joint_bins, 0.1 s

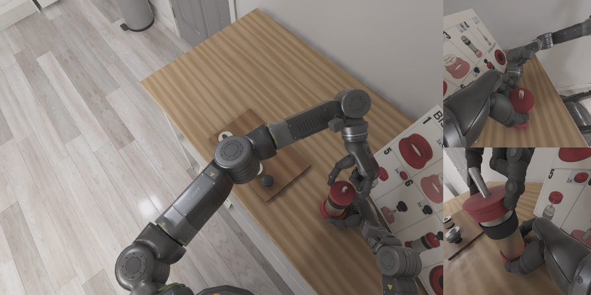R joints 72 14 -63 74 -91 47 -151, 555 126 882, -38 66 -64, 86 51 1, 58, tips 16 9 124, 24 79 125, 7 84 125, -10 43 56, -22 41 51. L joints 101 20 -77 35 131 -105 -38, 557 130 1009, -57 -13 -81, -22 97 0, 37, tips 16 -11 124, 15 -82 125, 6 -45 63, -10 -42 56, -22 -42 51. Torso joints 207. Base. Camera 224 -10 1804, 16 47 -87, 84 -52 -13

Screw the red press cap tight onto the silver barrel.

128 128 128 128 128 128 128 113 128 128 128 128 128 128 128 128 128 128 128 128 128 128 128 127 131 129 133 128 131 131 63 128 135 129 128 120 129 128 128 128 128 129 128 128 128 128 128 128 128 128
